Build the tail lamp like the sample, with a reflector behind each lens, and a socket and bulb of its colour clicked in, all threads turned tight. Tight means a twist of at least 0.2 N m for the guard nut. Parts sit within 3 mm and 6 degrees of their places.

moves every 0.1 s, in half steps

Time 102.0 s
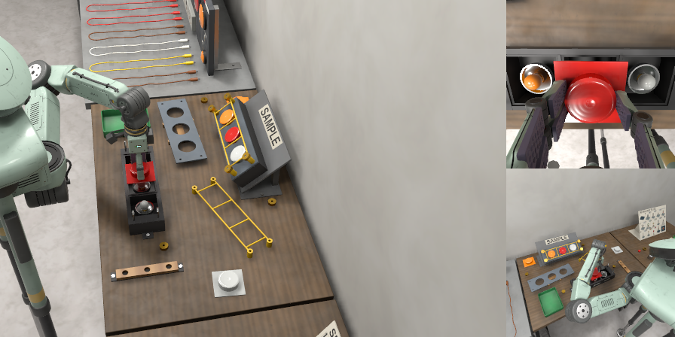C544 R436827579500600500523500403056e360785625

hold
hold
hold
R500520502
R500540500
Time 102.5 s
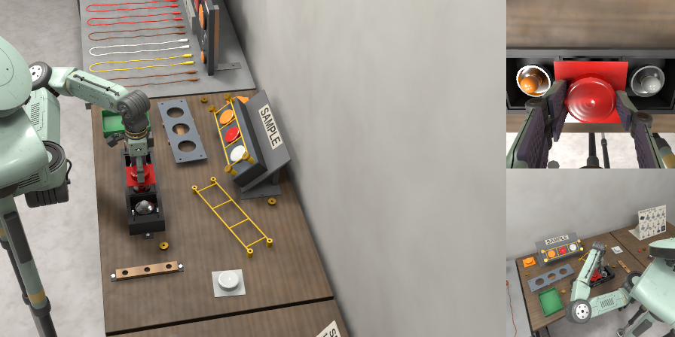C544 R436830579500600500523500403056e360786625

R500540500
R500524500
R500514500
R498510500
R500506500
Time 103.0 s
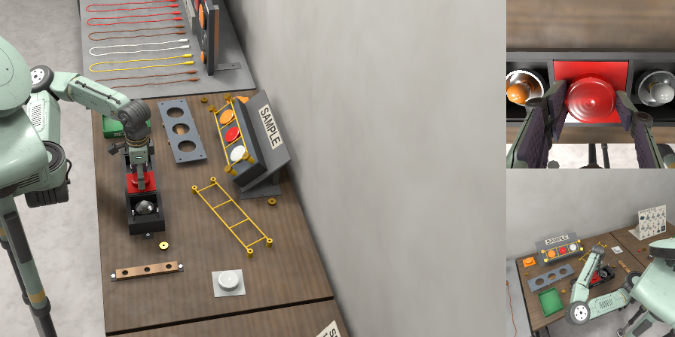C544 R436837579500600500523500403056e359790626

hold
R500500500
hold
R500500500500500500511
hold
hold
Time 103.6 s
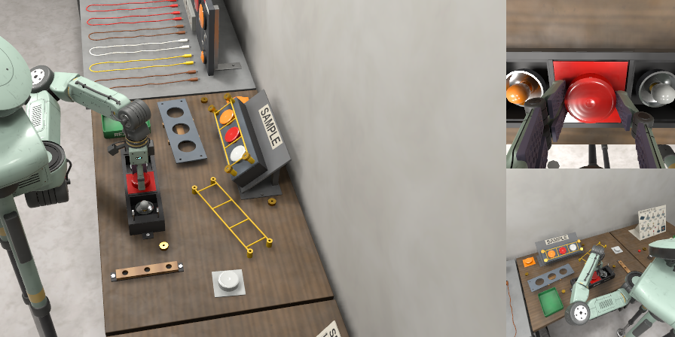C544 R436837579500600500523500403060e360790626

hold
R500496500
R500472500
R500446500e500468492
R500434500
